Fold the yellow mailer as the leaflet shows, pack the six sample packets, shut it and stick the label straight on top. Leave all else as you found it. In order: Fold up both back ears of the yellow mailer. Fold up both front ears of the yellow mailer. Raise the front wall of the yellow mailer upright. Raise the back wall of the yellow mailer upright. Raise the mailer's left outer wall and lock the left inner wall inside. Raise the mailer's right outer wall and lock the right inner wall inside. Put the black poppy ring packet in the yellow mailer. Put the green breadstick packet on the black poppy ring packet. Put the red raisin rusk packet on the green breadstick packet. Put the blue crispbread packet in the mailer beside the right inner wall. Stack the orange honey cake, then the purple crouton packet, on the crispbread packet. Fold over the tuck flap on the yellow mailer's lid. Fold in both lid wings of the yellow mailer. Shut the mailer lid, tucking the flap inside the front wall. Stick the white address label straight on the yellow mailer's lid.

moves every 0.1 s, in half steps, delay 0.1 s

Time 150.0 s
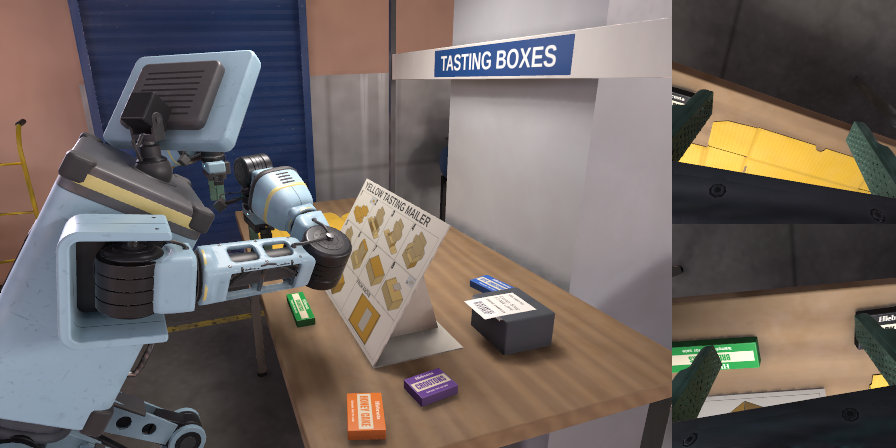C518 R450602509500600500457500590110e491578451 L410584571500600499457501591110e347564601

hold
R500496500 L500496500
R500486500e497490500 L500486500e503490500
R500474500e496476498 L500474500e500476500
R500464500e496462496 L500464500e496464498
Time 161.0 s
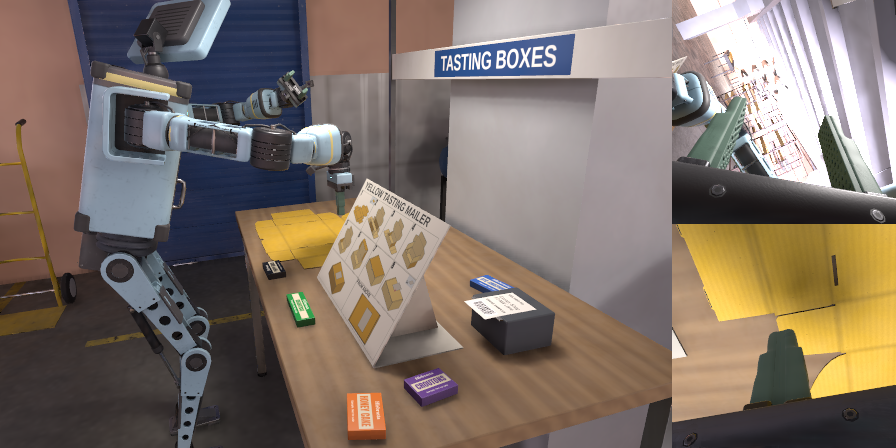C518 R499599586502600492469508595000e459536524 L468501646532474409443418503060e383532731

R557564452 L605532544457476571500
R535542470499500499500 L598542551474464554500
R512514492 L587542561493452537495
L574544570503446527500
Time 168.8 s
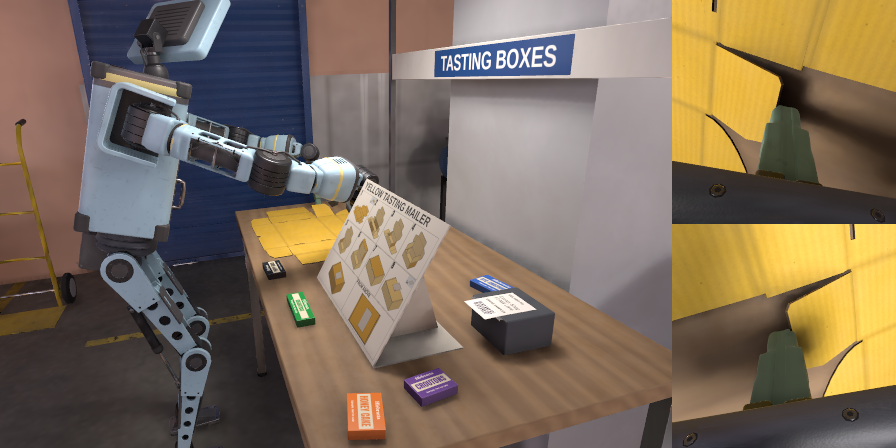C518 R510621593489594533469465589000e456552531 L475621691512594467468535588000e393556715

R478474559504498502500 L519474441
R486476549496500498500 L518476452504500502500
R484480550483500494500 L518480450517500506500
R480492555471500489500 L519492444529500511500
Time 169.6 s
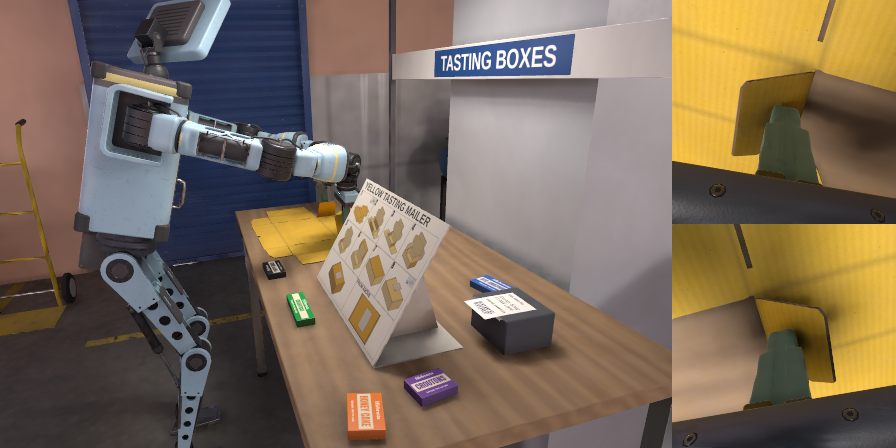C518 R502619617496599510467489594000e458548549 L483620667504599489467512594000e407552699

R492546515483500494500 L505546485518500505500
R498508504494500497500 L502510496507500502500
R500460503 L501460499e504476513
R500416503 L500416497e503458533
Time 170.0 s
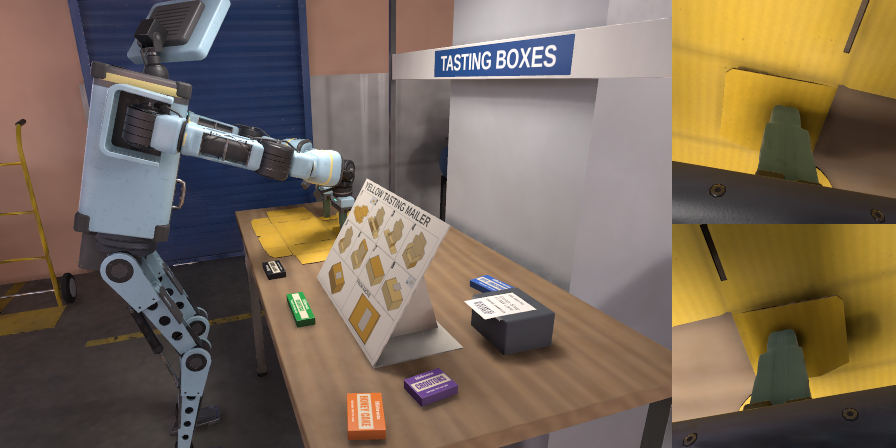C518 R500625620500600500467500594000e455550562 L484626664500600500467500594000e412553687

R496392490 L490394504e494452549
R485408470 L470408515
R479436437 L444438534
R473468410e510482389 L422470551
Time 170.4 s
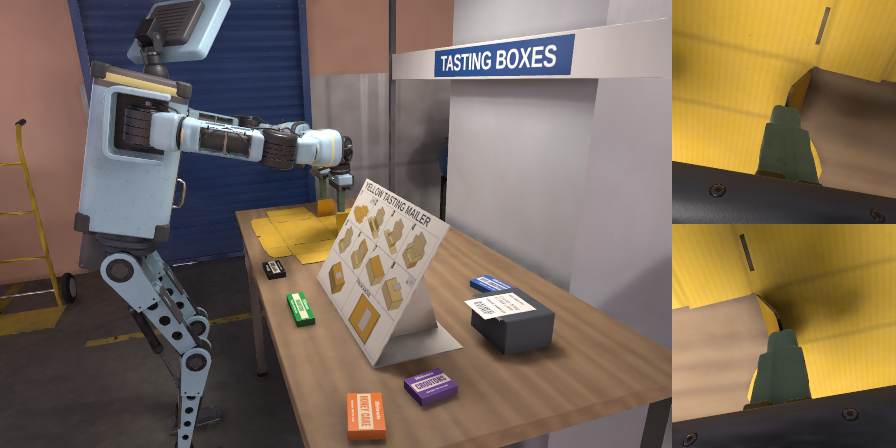C518 R498605617501600500467500594000e459541552 L480605666501600500467500594000e411544697

R470490396 L410492562
R468496396 L408494562
R459504398499500501500 L402502554500500503500
R448508404497500500500 L398510541501500504500e423500567
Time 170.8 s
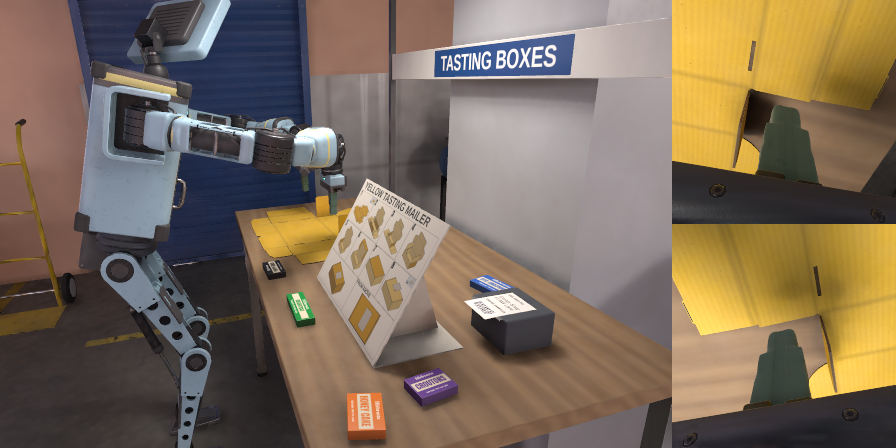C518 R492602595500600500467500594000e460539528 L461603679501600500467500594000e397544717

R432518419494500500500 L396520521504500504500e430500555
R420526433493500498500 L394528501507500504500
R411532441490500498500e475504441 L393532488507500504500
R410532445490500498500e475504450 L394532484507498504500
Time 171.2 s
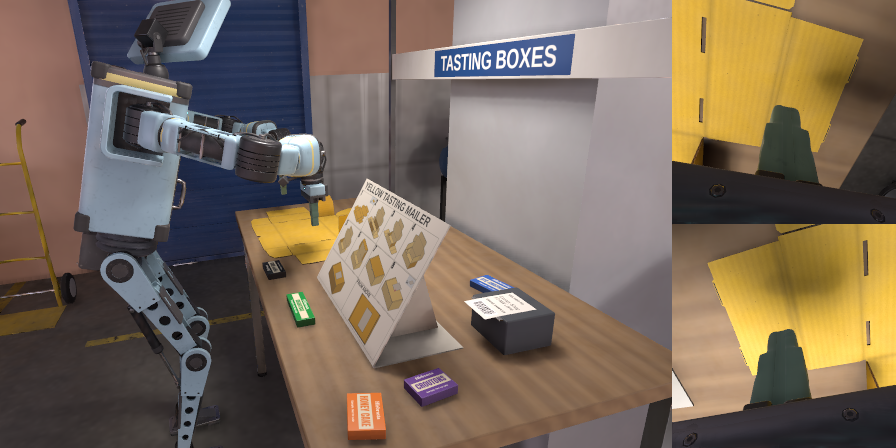C518 R476606578502600496467504594000e454540509 L439607682499600504467496594000e382545728

R408532449492500500500e473508454 L394534484507500504500
R415530454493500498500e474510461 L403530484507500504500
R447520470 L440518488
R481508488 L480508497
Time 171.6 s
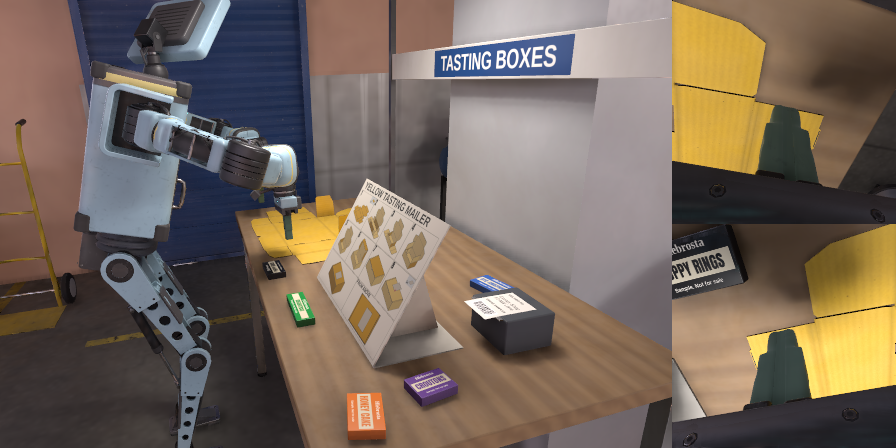C518 R458612568504600491467510594000e448541498 L418613679497600509467490594000e372548733

R499500499499500501500 L499502501
R501500501
L500500500
R501508501 L503508500
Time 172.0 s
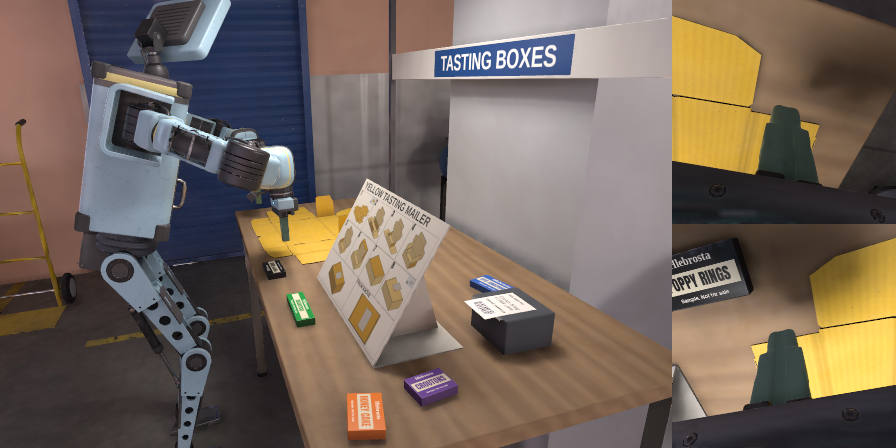C518 R457613567504599490467510594000e448542497 L417613679496599509467490594000e370549733

R507548507 L510546502
R511584512 L515582505
R508572509 L513572505
R504534504 L507536502501502499500
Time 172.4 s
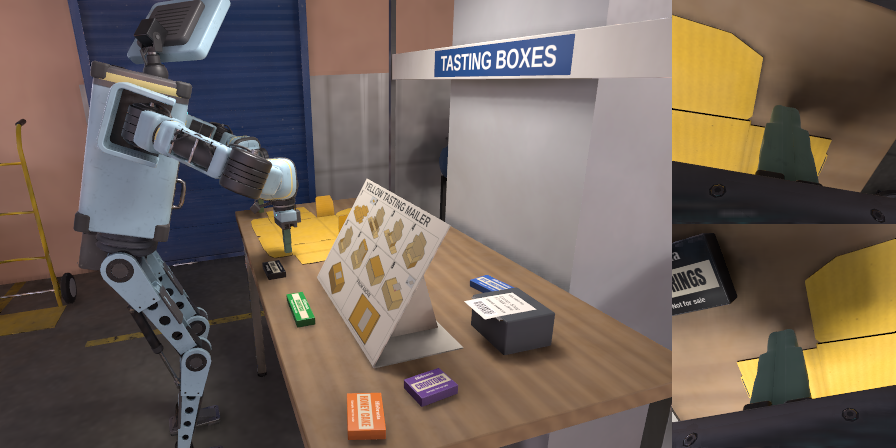C518 R458624569503599490467511594000e448546500 L419625679496599509467490594000e371553731

R500514503 L502516496
R497514503 L499514496
R500514503500502500500 L500512497
R501512501 L500518497
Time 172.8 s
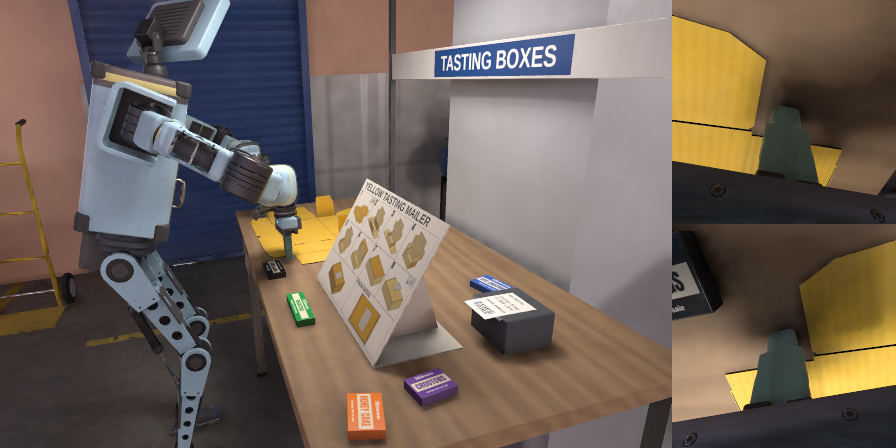C518 R458628569504599490467511594000e448549502 L420628679497599510467489594000e372555730

R501512501
hold
hold
R495508513 L503512483
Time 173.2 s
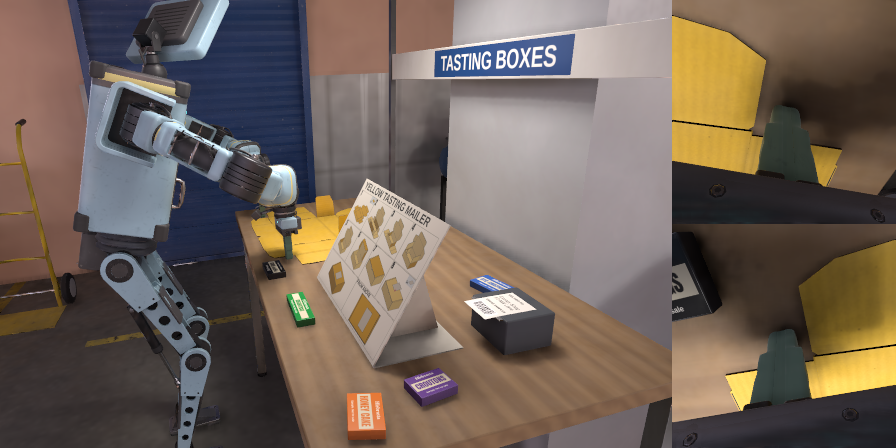C518 R458628569504599490467511594000e448549502 L420628679497599510467489594000e372555730

R492506524 L506506472
R491506525 L508506471
R494504517 L505504482
R497492511 L503494489
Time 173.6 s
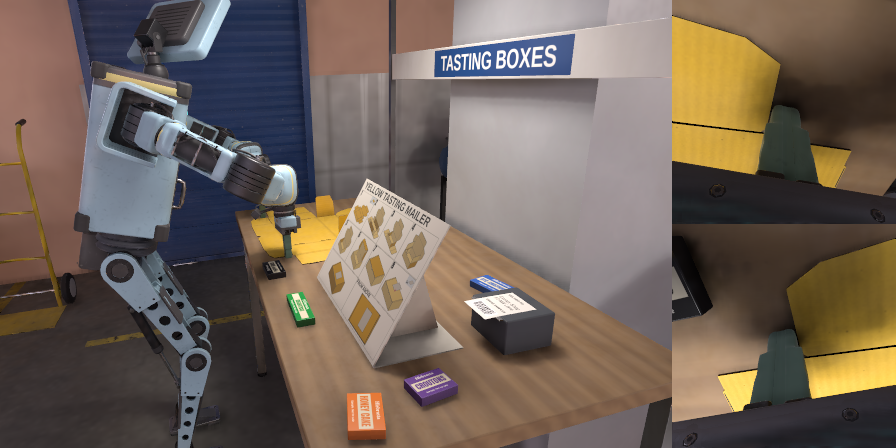C518 R458628571504599488467512594000e449550504 L420628676496599512468488594000e374556728

R497480508e506486500 L502480490e506488503
R500468508 L503468492
R495466513 L503466489
R494468514 L505468485
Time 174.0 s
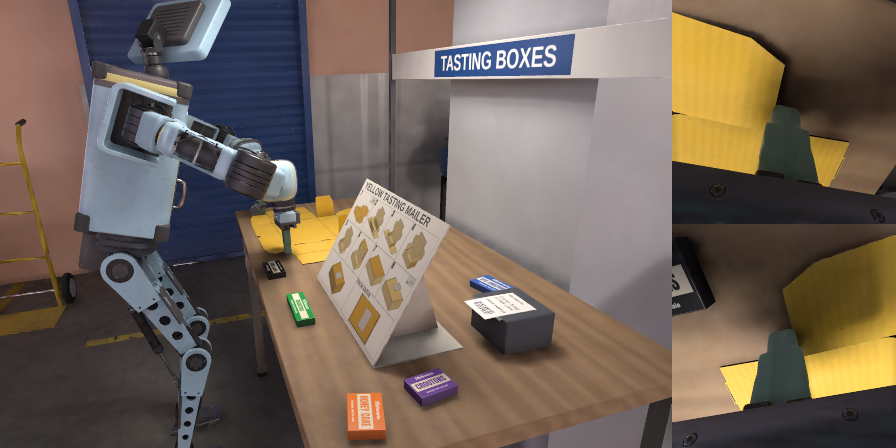C518 R457624572504599489467512594000e450548504 L421624675496599511467488594000e375555729

R495474510504498502500 L503474489496500498500
R505496487513498505500 L495496513487500495500
R514522462522500506500 L488522536476500492500
R509538469524502508500 L488538531476500492500
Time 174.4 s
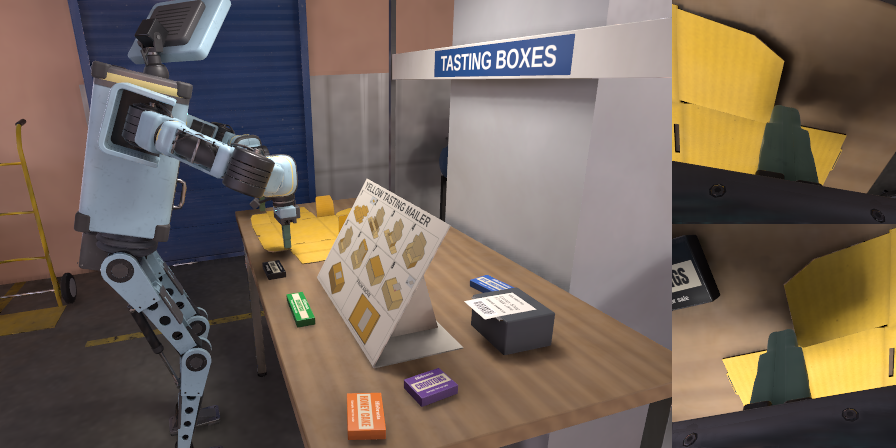C518 R458621572502600495466505594000e449546502 L420621676498600505467495594000e373553730

R502540493520500506500 L496540507482500492500
R495528515513500505500 L508528485487500495500
R494510525510500505500 L511510476489500497500
R492494524521500508500 L508494476479500492500
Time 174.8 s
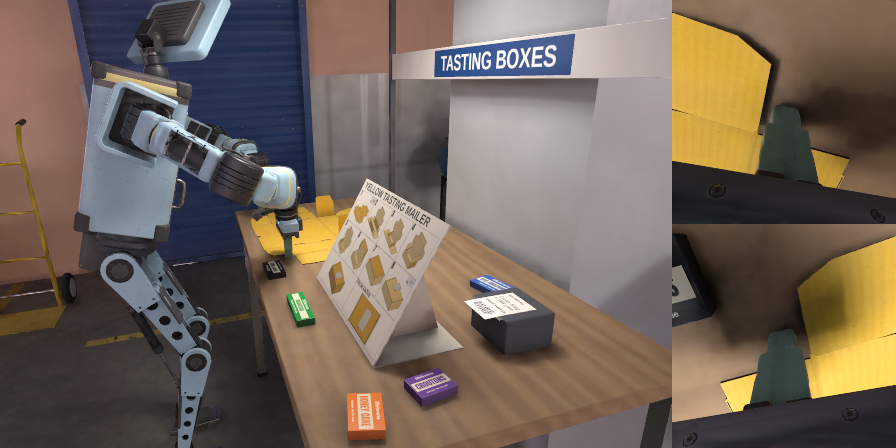C518 R458627571497600508467492594000e444548494 L420628677503600492467508594000e364554733

R492484515535500511500 L503484483466500488500
R491474517536500512500 L503472480464500488500
R489466527531498509500 L509464472469500488500
R486462538521498508500e502488496 L514462462479500492500e498490504
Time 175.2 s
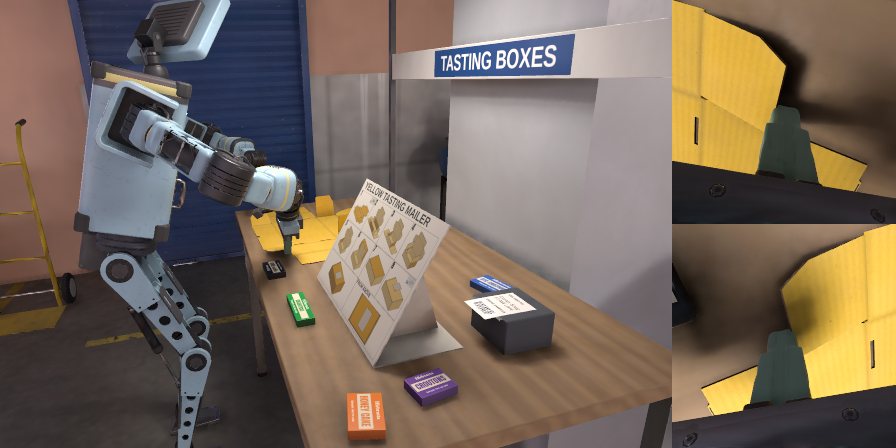C518 R457623574490595529469470590000e440547489 L421623674510595471468530590000e357552736

R483464549513500505500 L516466452e521496496
R480474555504500502500 L519474444
R484478548494500497500 L517476451504500502500
R482482550482500495500 L516482450517500506500
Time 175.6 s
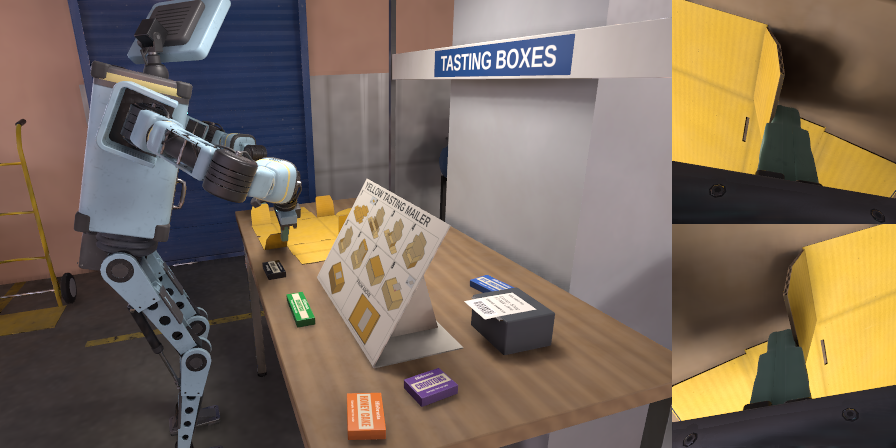C518 R454616583488593535469463588000e441545490 L424616665512593465469537588000e360551736

R480492557472500491500 L519492444528500509500
R480512563468500489500 L522512438531500512500
R478532564471502489500 L523534437529500511500
R483554552472502491500 L518556450529500511500e587528423
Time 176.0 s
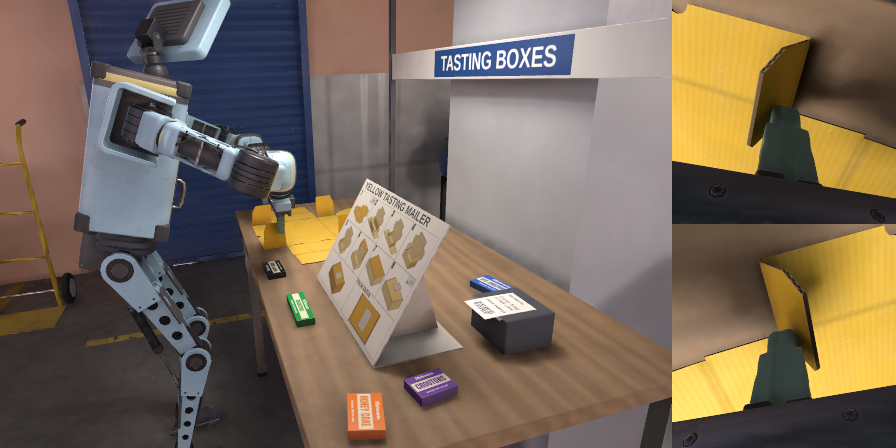C518 R450615594493598518467480592000e451548507 L428615654506598481468520592000e378555726

R488566534472500491500 L512566466528500509500
R492546515482500492500e507518557 L506546483518500505500
R497510506494500497500 L502510496507500502500
R498462504 L500460497
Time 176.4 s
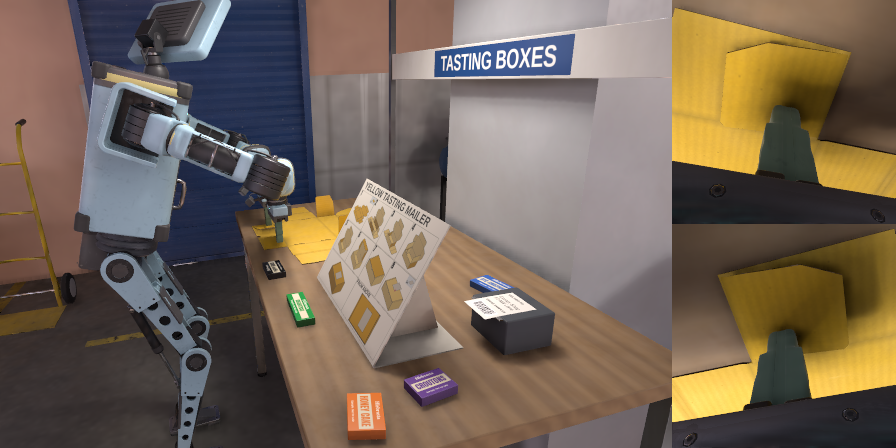C518 R447626602501600500467501594000e455554526 L431626646500600500467500594000e392561713

R498420504501498501514 L503418494500502500514
R499402501500486500508 L512400492500510500509
R497416497500472500516e514450495 L516414491499524501524
R499442493500456500500e512456492 L529446490500542500500
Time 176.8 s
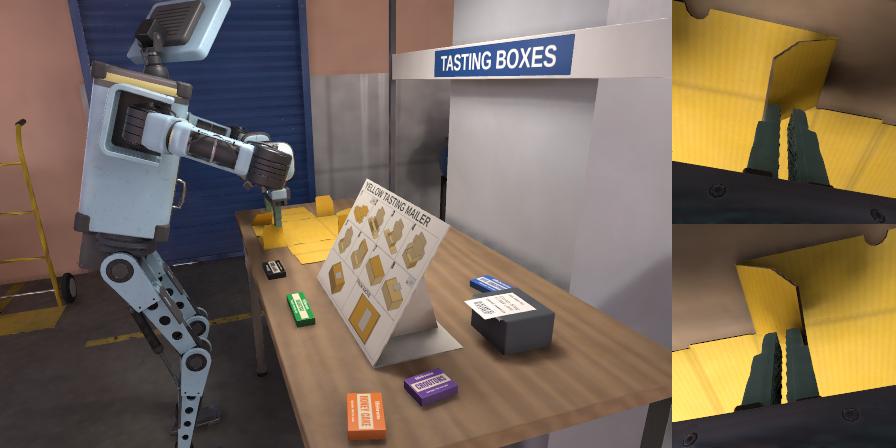C518 R447612602500600500463500593006e457548526 L432612645500600500470500595008e395555713

R500470486499442501526 L539482488500558500528
R500488483499436501500 L541504488501564501500e527480480
R500492483500436500514 L544508489500564500521
R499496484500436500500 L544512489500566500500
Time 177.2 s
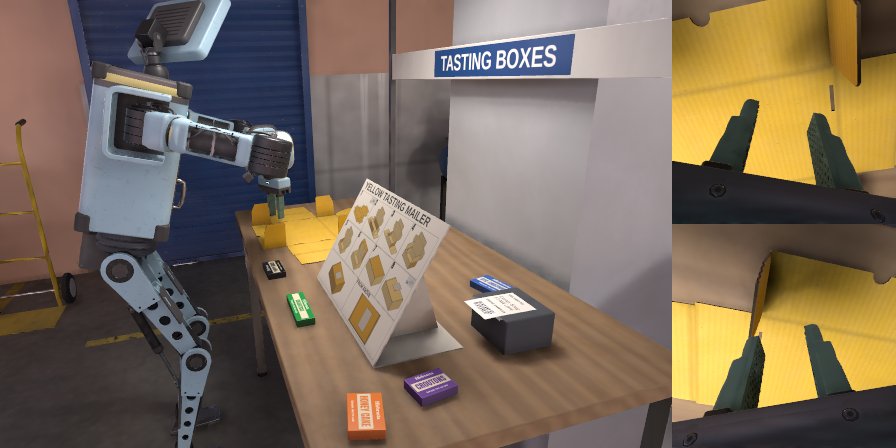C518 R447603599500600500426500567041e458541523 L440606642500600500515500599048e401549710

R499500484500436500515 L543514490500564500520
R499500484500436500500 L544512491501564499500
R500500483500436500515 L543512490500566497520
R502502484499436499500e500484489 L543514490500566500500
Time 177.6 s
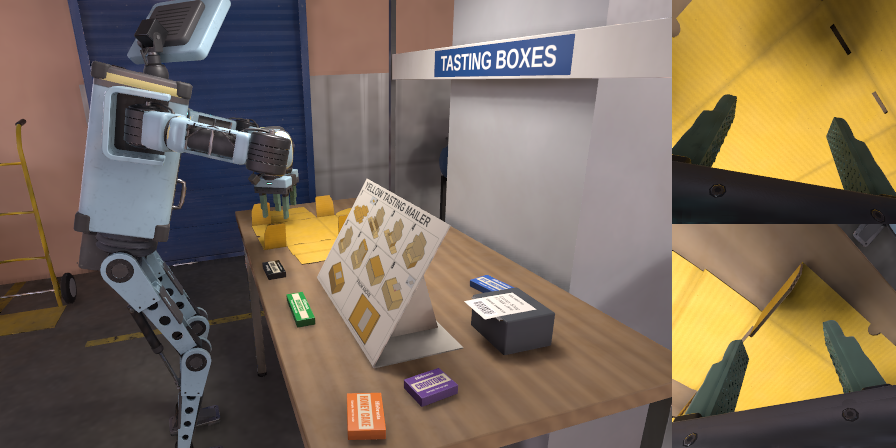C518 R446603596500600500405500531063e458539520 L449608640500600500554500584075e406547705

R500502486499436499514e500482492 L544514489500564500521
R499500484499436501500 L544512489501564499500
R499500484499440501500 L540512490501562499500
R500502489500462500500 L524508494500540500500
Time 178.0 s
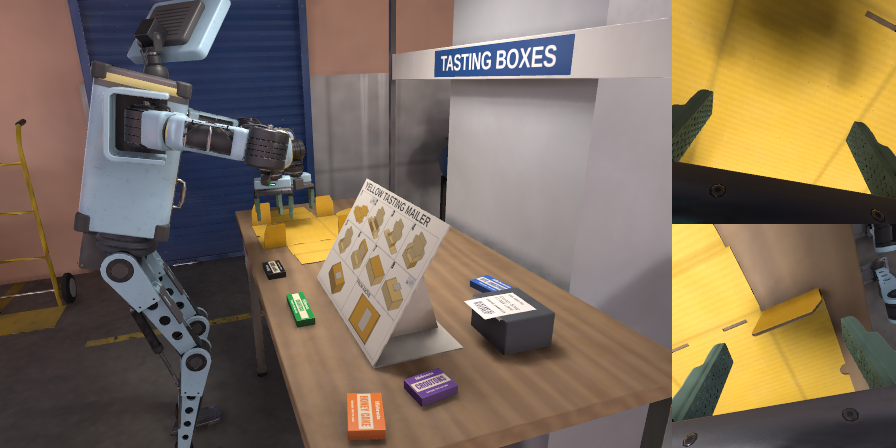C518 R447603592500600500403500477090e458536517 L459612638500600500590500544110e410546698

hold
hold
hold
L497528503e499506501
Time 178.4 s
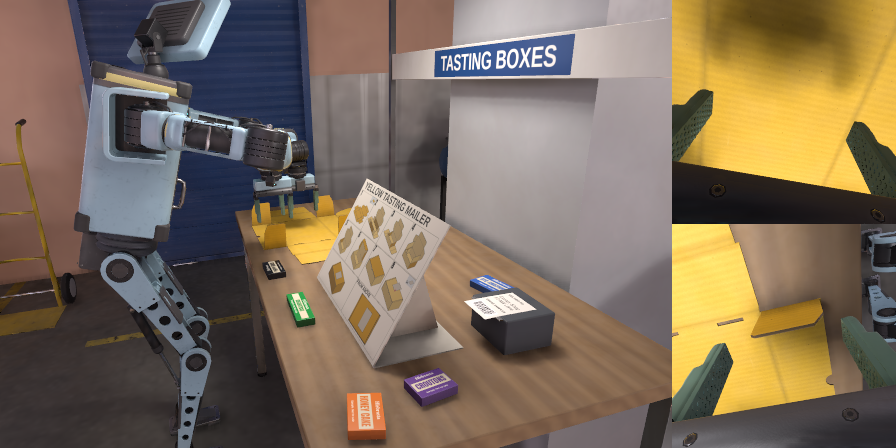C518 R447603592500600500406500467090e457535516 L461612637499600500594500533110e411546696

R500500500 L496554504
L493564507500498500500
R500502500 L494556505
R499524501 L497544506
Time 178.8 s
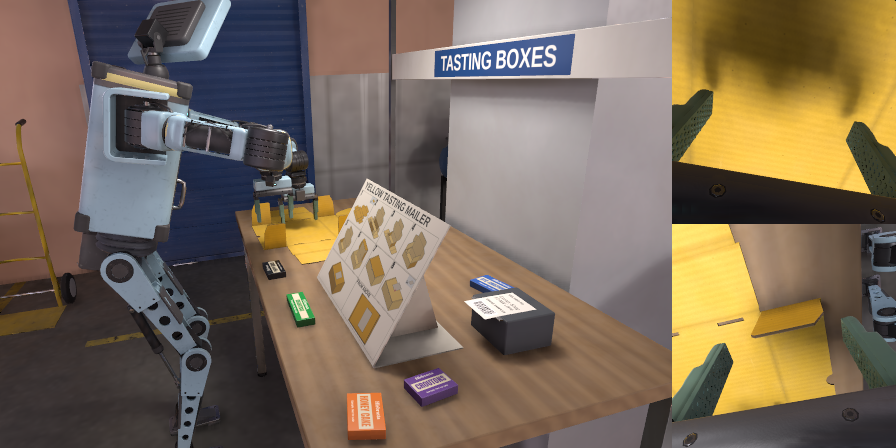C518 R447603592500600500406500467090e458536516 L460623638499600500594500534110e410549695

R498546504500498500500 L499526501
R498554507 L500524500
R498552507 L500526500
R505534506 L500528500
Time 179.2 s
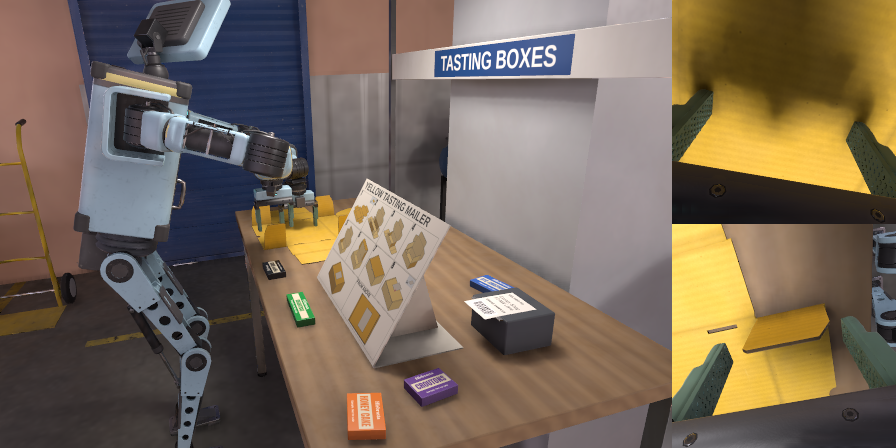C518 R446613593500600500406500466090e457540517 L460628639499600500594501534110e409553694

R517512506
R525488509
R529474511e507478507
R534468512
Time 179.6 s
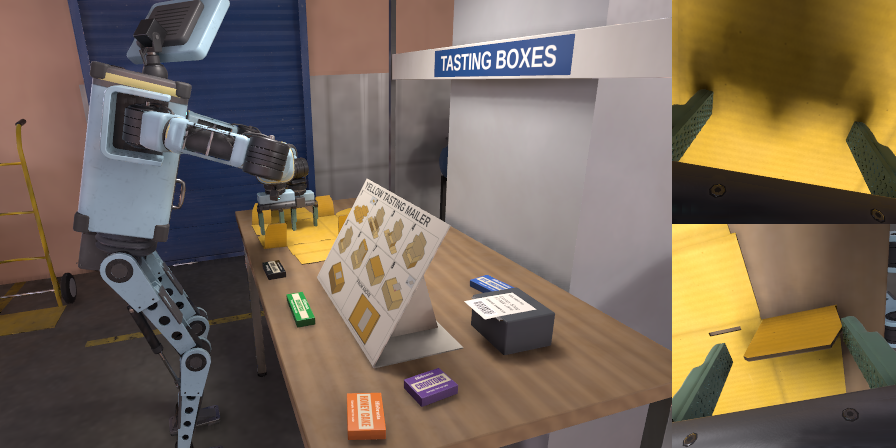C518 R449614594500600500406500466091e457542519 L460628639499600500594501534110e409553694

R539470512
R555474517
R570476522
R578486528
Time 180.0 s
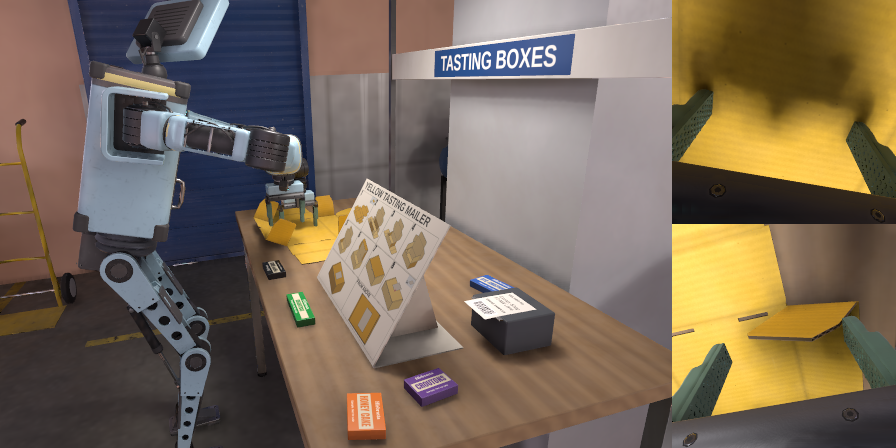C518 R457608597499600500406499466092e458537521 L460628639499600500594501534110e410553694

R578500528
R577518523
R570530522
R543532514e502508523
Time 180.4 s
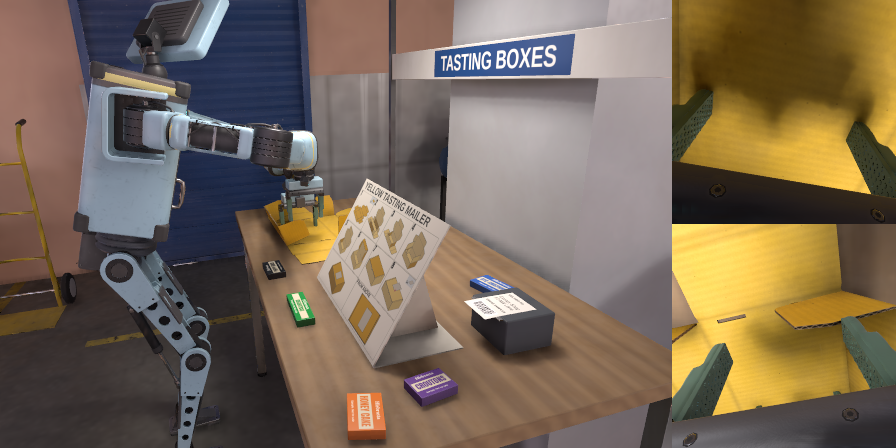C518 R472607602499600500406499466090e460537527 L460628639499600500594501534110e410553694

R518528505 L500522500
R503522500 L500486500
L500444500
L504404499e508448523
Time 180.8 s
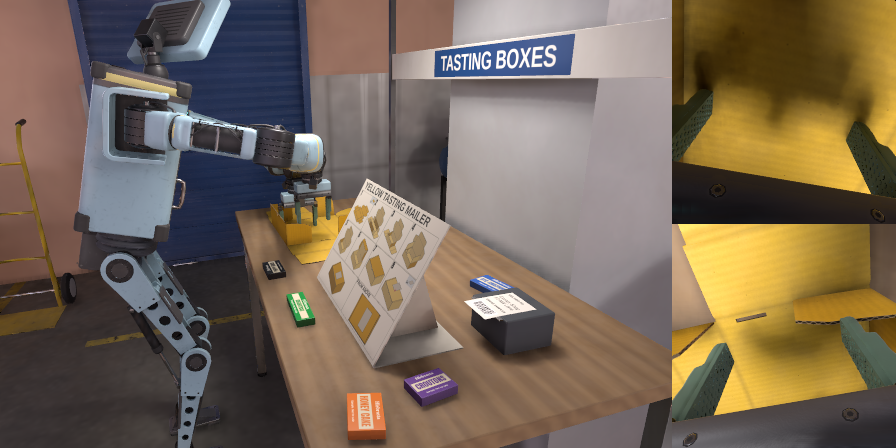C518 R476610604499600500406499466089e460537530 L459625639499600500594501534110e409553694

L496398498e508444520
L475418494e499458523
L456448489
L455502490
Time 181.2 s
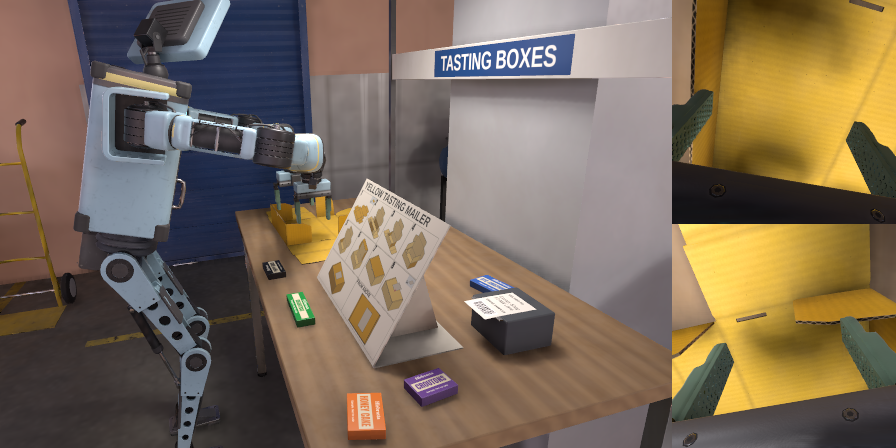C518 R476610604500600500406500466089e460537530 L456606638500600500594500534110e410542699

L469552493
L492586500
L513590505
L513570505
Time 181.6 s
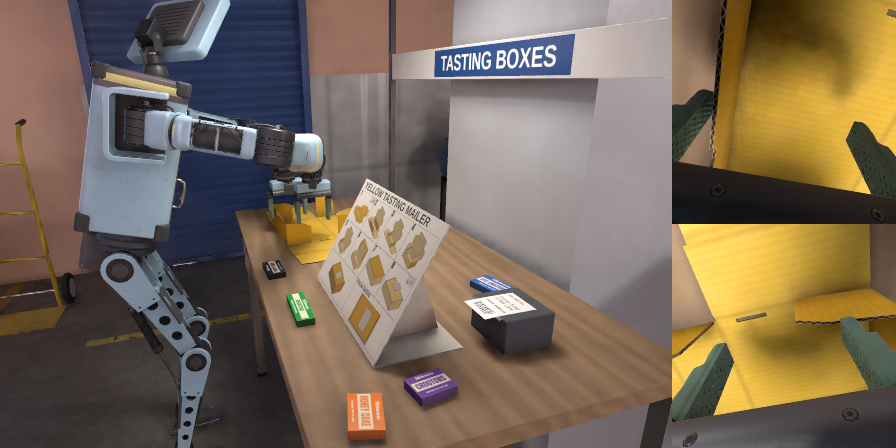C518 R476610604500600500406499466089e460537530 L452618637500600500594500534110e408547700

L506544503
L501528501
L500522500
L500524500
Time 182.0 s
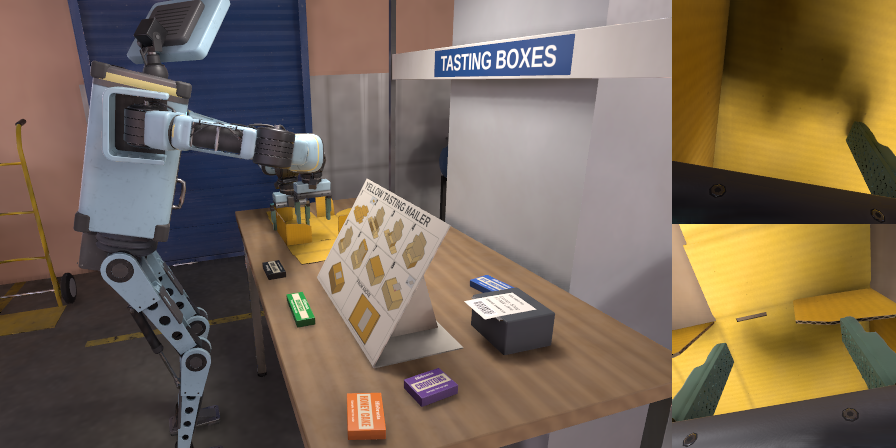C518 R476610604500600500406500466089e460537530 L453626637500600500594500534110e407553698

L500528500e500506494
L500528500
R497518497500500500500
hold
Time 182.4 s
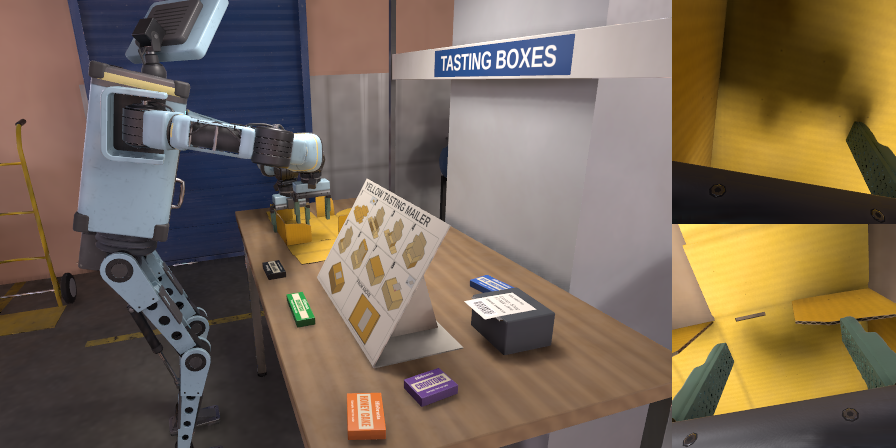C518 R476609604500600500406500466089e460537530 L453628637501600500594499534110e407553697

hold
hold
R513482502500500497521
R534452507502500496500
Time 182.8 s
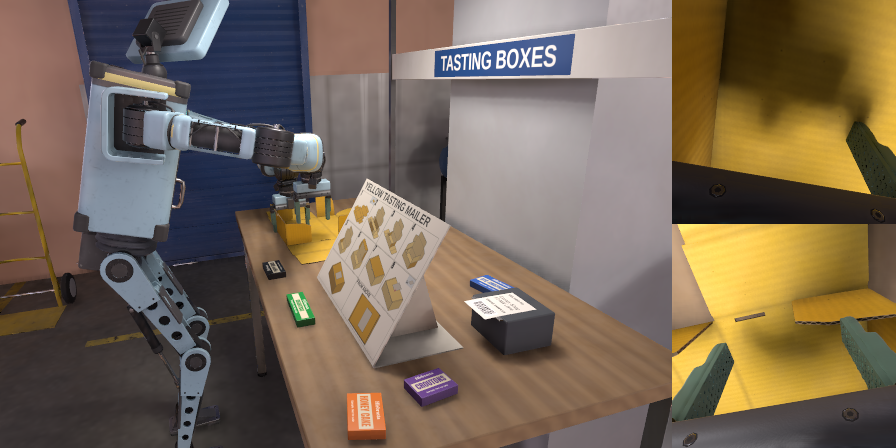C518 R476609604499600499406499466090e460537531 L453628637501600501594499534110e408553697

R570448519504500493500
R597472527503500494500
R604500531502500496500
R595522528502502496500e501506562 L500526500
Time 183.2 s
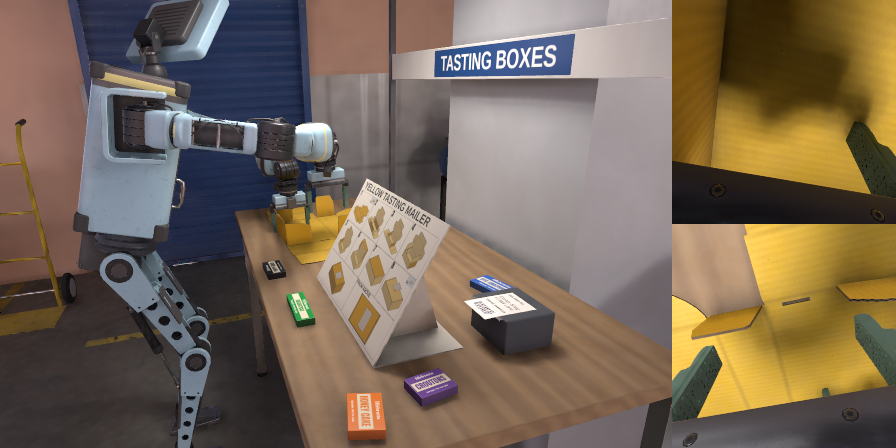C518 R488601607502600501406502466110e461534535 L453628637501600501594499534110e408553697

R558562517502502496500e496524545
R521590505
R497572497
R489530497
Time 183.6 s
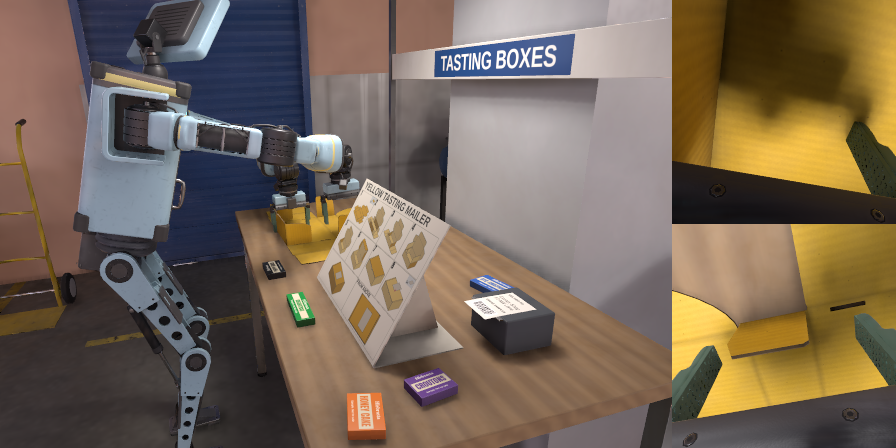C518 R501612611504600501406505467110e460539546 L453628637501600501594499534110e408553697

R485496492500500500500
R478480491498498504500
R471474489498500507500
R464474488497500508500
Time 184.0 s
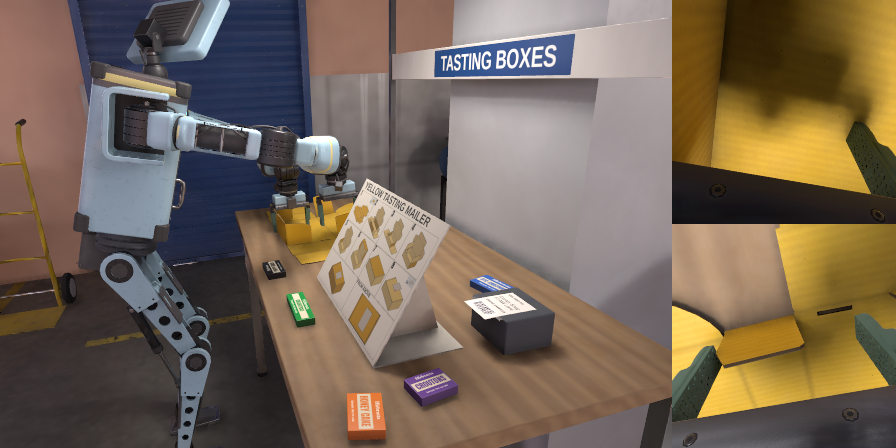C518 R498613610505600502406505466110e460540542 L453628637501600501594499534110e408553697

R454478483495500510500
R443482480497500511500
R433496475495500513500e500492465
R430508472495498513500e498496469
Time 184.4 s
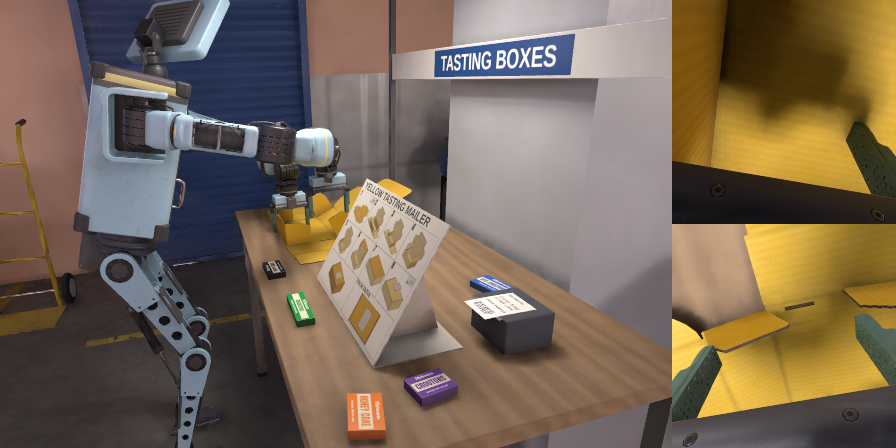C518 R488605606501600501406502467110e461536536 L453628637501600501594499534110e408553697

R431524474
R436536475
R445540480
R459538486495500513494
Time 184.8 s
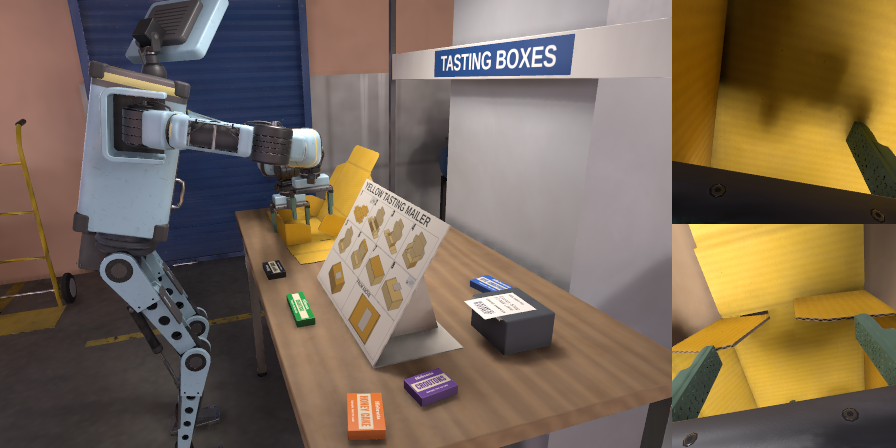C518 R476605602501600501406501466110e460535528 L453628637501600500594499534110e408553697

R475532494
R486528500
R494528503
R497532503
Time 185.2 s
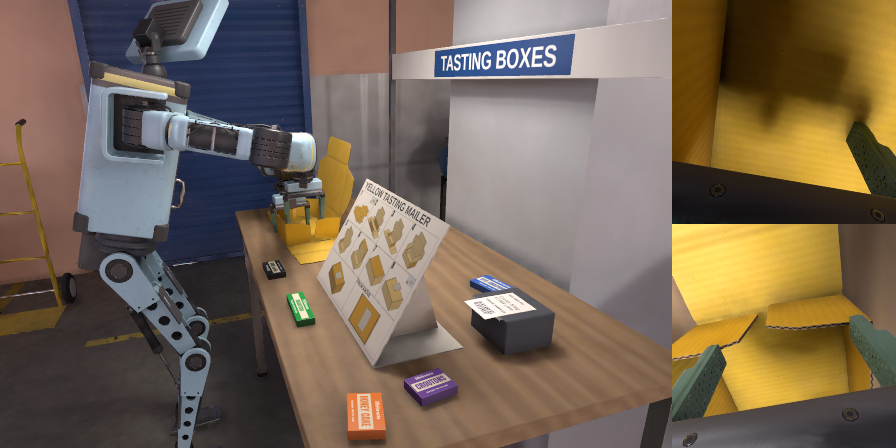C518 R469608601499600500406499467102e460537526 L453628637501600501594499534110e408553697

R501530501
L500520500
R508524500499498501500 L495486494
R508522500500500497500 L489444491
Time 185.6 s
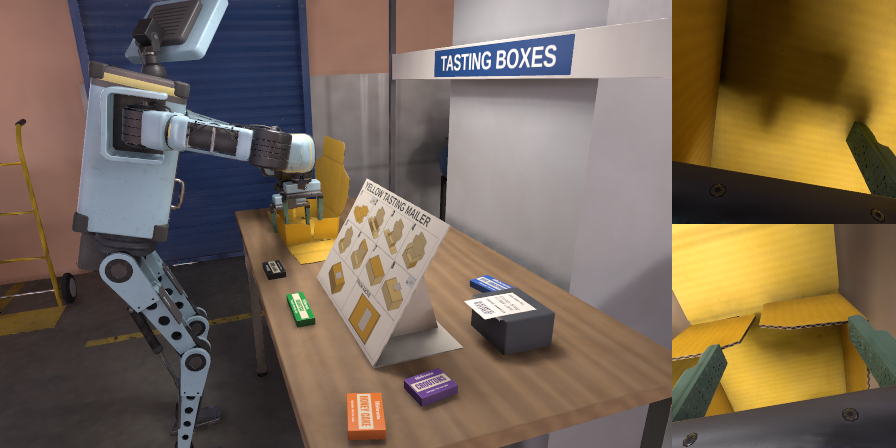C518 R468609601500600500406500467102e459538527 L453628637501600501594499534110e408553697

L489406491
R500524497500500503500 L485396495
L487400507499492501500e502448526
L491412525501482501482
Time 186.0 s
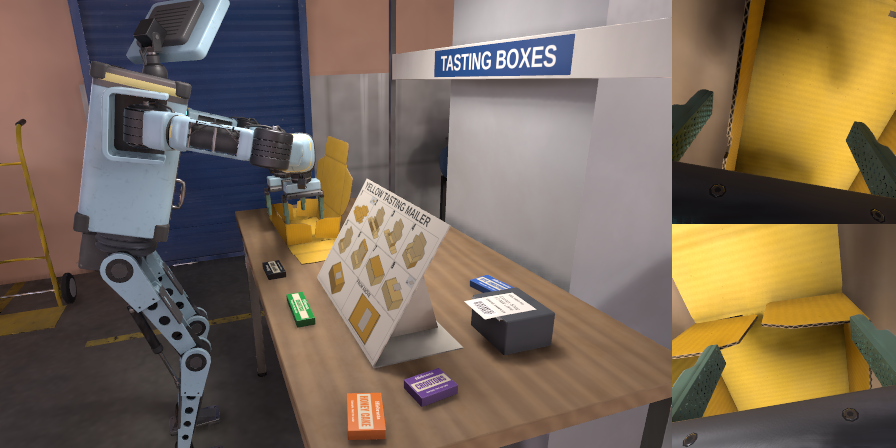C518 R469609602502600501406502466103e460537526 L450611636501600500594499534110e408546701

L489442549503464500500
L485476566503446500469
L484496573503436500500
L485500575503434500484
